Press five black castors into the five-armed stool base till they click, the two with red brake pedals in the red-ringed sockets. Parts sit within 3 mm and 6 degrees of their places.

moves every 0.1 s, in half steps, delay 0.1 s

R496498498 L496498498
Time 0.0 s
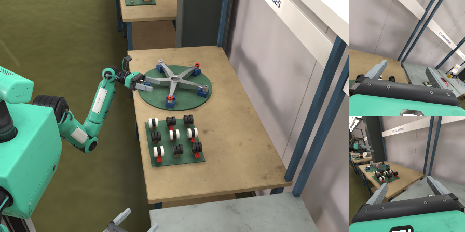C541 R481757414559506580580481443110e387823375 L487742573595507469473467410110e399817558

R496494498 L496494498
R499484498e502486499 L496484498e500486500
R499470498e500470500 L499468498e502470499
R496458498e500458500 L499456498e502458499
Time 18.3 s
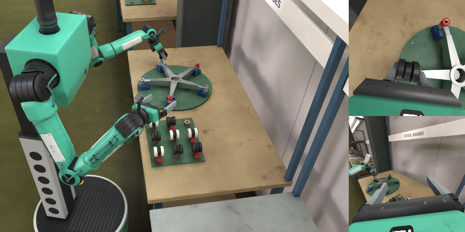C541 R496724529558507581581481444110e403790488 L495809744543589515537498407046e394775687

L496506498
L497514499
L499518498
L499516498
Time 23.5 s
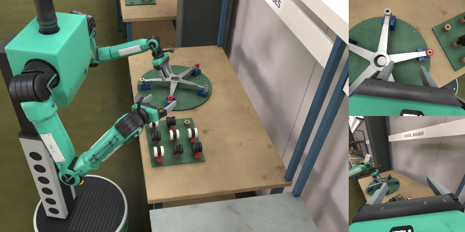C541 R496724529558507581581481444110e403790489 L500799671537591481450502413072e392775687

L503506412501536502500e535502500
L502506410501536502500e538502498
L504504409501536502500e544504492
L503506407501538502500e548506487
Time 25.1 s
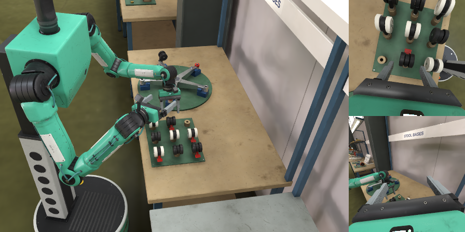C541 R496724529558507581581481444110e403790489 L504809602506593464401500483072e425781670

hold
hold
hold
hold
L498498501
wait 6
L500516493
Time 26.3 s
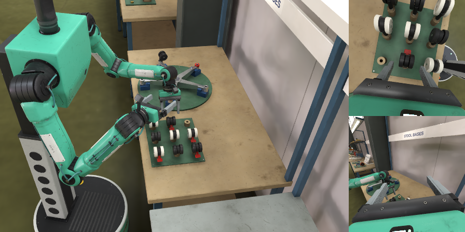C541 R496724529558507581581481444110e403790488 L504809602506593464401500483072e425781670

L501536486
L501552483e495512480
L502554485502502499500e492512479
L500548488
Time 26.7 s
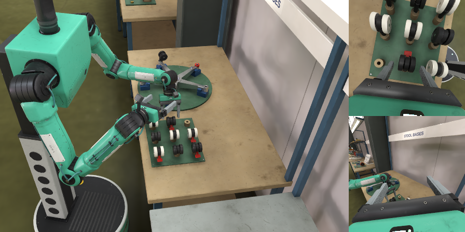C541 R496724529558507581581481444110e403790489 L505816600506593464401500483072e424782668

L500534493
L500522496
L498512497
hold
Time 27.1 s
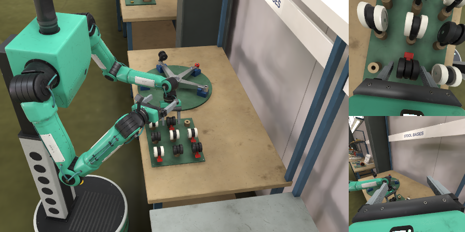C541 R496724529558507581581481444110e403790489 L505824598506593464401500484072e423784665

L497500499
L497498499499500498460
L497498499499500498460
L498498501500500500470
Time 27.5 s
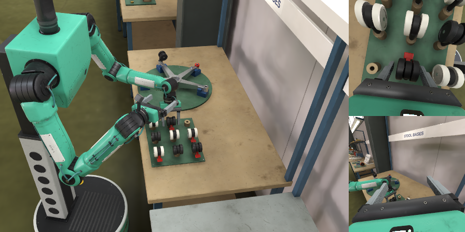C541 R496724529558507581581481444110e403790489 L505825597506593464401500484060e423784665

hold
hold
hold
L497480499
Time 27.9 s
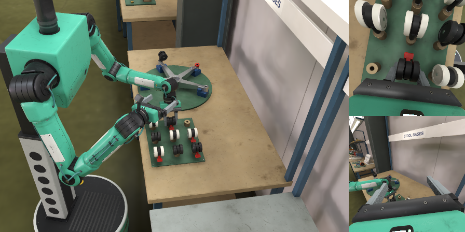C541 R496724528558507581581481444110e403790489 L505825597506593464401500484045e423784665

L499458498
L499434498500496500500e514496501
L501418502500490500500e515496498
L508406521499482498500e517492506
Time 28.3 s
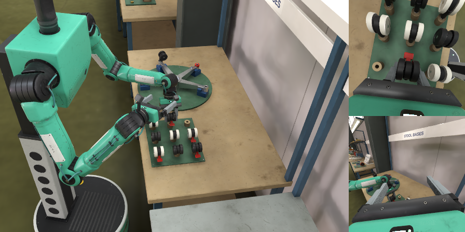C541 R496724529558507581581481444110e403790489 L505815597507593464402500482045e425783666

L517410544499476498500e515488517
L526436575499470498500e504486526
L534464596499466498500e493486532
L536486607497464499500e485488533
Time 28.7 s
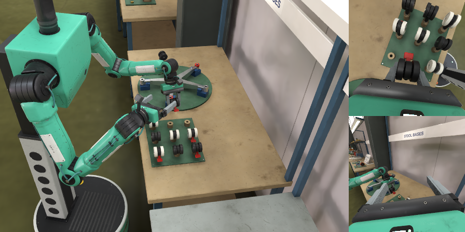C541 R496724528558506581581481444110e403790489 L510799609515593465407501463045e426781669

L535494605499464498500e484490528
L535498600501464497500e487490524
L535498600501462497500e489492521
L532496595499462498500e492494514
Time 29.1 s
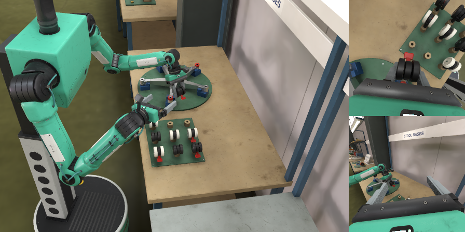C541 R496724529558507581581481444110e403790488 L518799631524592469420501440045e423779676

L532498595499462498500e496494512
L532498595499462498500e499492510
L531496594501462497500e503492510
L531496594501462497500e507492508
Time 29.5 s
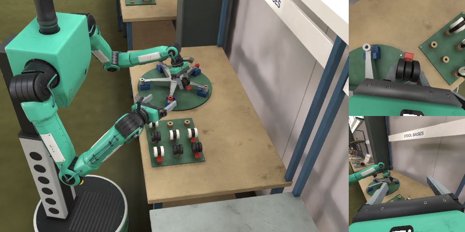C541 R496724529558507581581481444110e403790488 L526799652533592476440501420045e421777679

L531496594499464498500e513494506
L533496597499464498500e517492506
L532496600501462497500e521490508
L532496600501462497500e524486509
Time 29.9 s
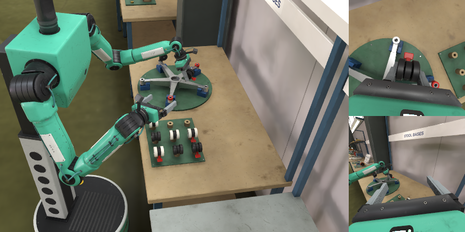C541 R496724529558507581581481444110e403790489 L533799673539591485464501407045e423776681

L532494604499464498500e530482508
L533496606499464498500e536480509
L533498606502466499500e538478510
L530500601502470499500e539476511
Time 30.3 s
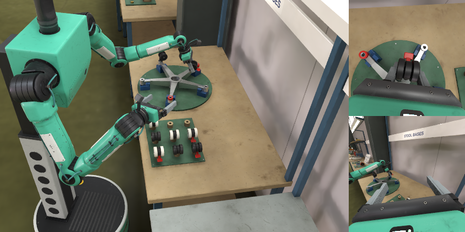C541 R496724529558507581581481444110e403790489 L541799696542591496490500401045e428772683

L527500588501476497500e532466523
L521500569501482497500e521464532
L513498548502488499500e518472522
L507498526
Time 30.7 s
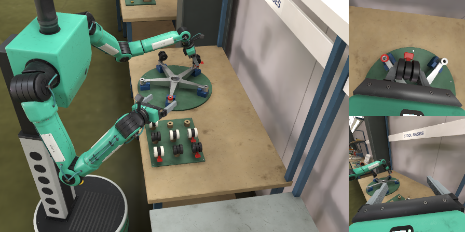C541 R496724529558507581581481444110e403790488 L547800714543590503506500400045e434766687

L504498514500498500500
L500498504500498500500
hold
hold
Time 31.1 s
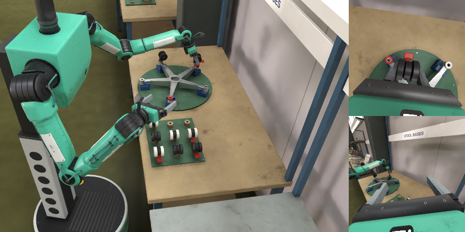C541 R496724529558507581581481444110e403790488 L548800717543590504508500400045e436764689

hold
hold
hold
L498496497
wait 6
L504496514
L510498532
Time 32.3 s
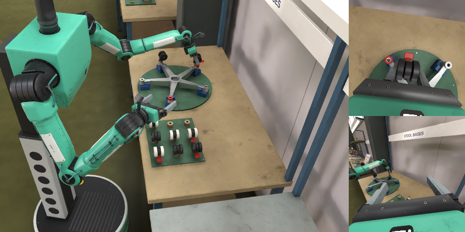C541 R496724529558507581581481444110e403790488 L548800716543590504508500400045e436764689

L516500554
L520504565
L519508559499500498500
L512514544
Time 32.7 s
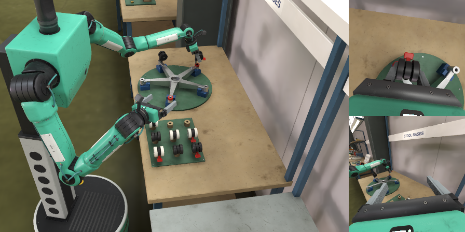C541 R496724529558507581581481444110e403790488 L552801727542591504508500400045e442758691

L505516525
L501516509
L497516499
L497516499
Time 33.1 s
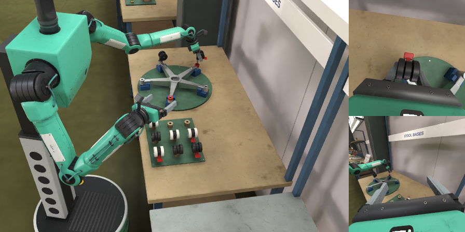C541 R496724529558507581581481444110e403790488 L554805733543590503508500400045e447754691

L499516498e513502487
L498516497
hold
L496502498
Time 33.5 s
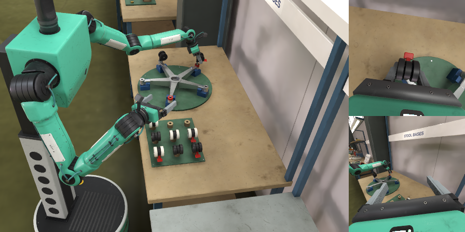C541 R496724529558507581581481444110e403790488 L554809734543590503508500400045e448755689

hold
hold
L496504498
L496514498
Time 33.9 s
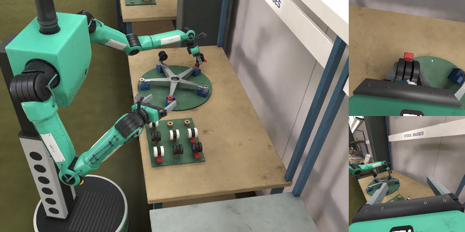C541 R496724529558507581581481444110e403790488 L554810734543590503508500400045e448755689

L498518497
L498518497
L496518498
L496524498
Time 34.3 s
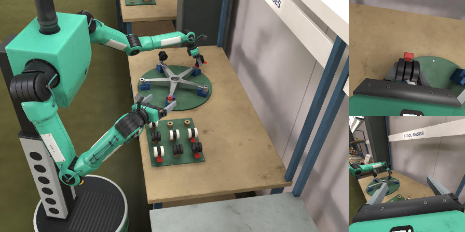C541 R496724529558507581581481444110e403790488 L554813734542591503508500400045e449755688

L496534498
L496542498
hold
hold
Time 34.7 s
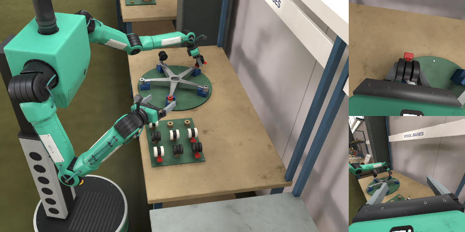C541 R495724528558506581581481444110e403790489 L554813734543590504508500400046e450754688

L495540496
hold
L495538496
L495520496
L495504496
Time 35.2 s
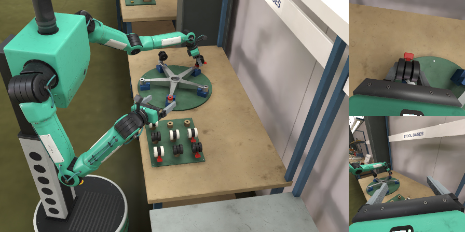C541 R495724528558506581581481444110e403790489 L555814734543590504508500400045e451754688

L495496496
L496490498
hold
hold
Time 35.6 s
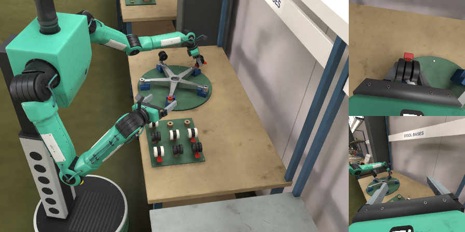C541 R496724529558507581581481444110e403790488 L554814734543590504508500400045e448755689

hold
hold
L496494498500500500500
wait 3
L496496498500500500527
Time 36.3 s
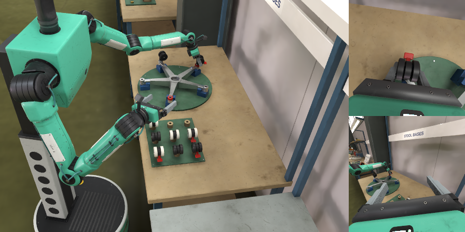C541 R496724529558507581581481444110e403790488 L555814734543590504508500400045e448755689

hold
hold
L496498498
L496488498
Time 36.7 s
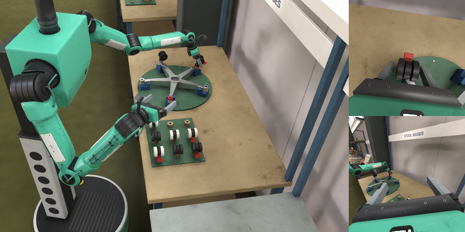C541 R496724529558507581581481444110e403790488 L554813734543590504508500400072e448755689

L498466497
L495440491498500501500
L490418480500502500500
L481418460500506500500e472510512
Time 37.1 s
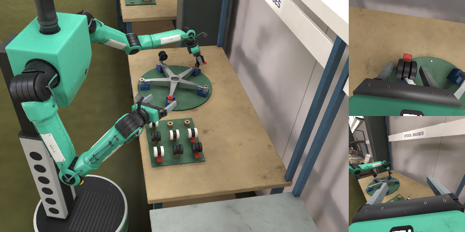C541 R496724529558507581581481444110e403790488 L554807733543590503508500400072e447754691

L468448428500514500500e459530501
L460478405500520500500e449540496
L455494394501522502500e448540494
L456498391501524502500e451534492
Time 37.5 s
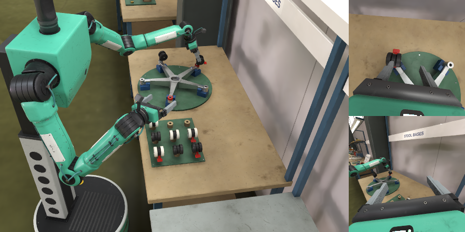C541 R496724529558507581581481444110e403790488 L549796720543590500499501400072e437760692

L456500391500526500500e457530491
L456502391498528501500e461528489
L453504391499530503500e465524488
L457504393501530502500e469520488
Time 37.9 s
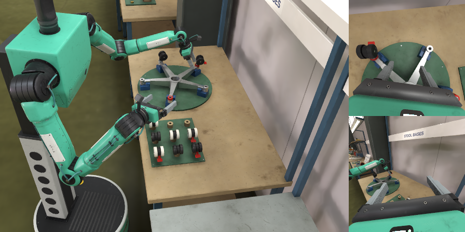C541 R496724529558507581581481444110e403790488 L539796697542591493481501402072e427767691

L456506391501532502500e472520489
L454506392501532502500e477518488
L454508392499532503500e479516489
L455508394499532503500e483514487
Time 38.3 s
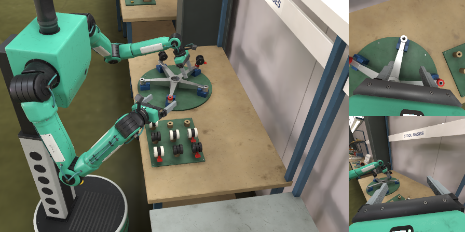C541 R496724529558507581581481444110e403790488 L530797674538591485460502409072e420771689

L454508392501534502500e487514487
L454508392501534502500e492514486
L454508392501534502500e495514484
L454506392500534500500e499512482
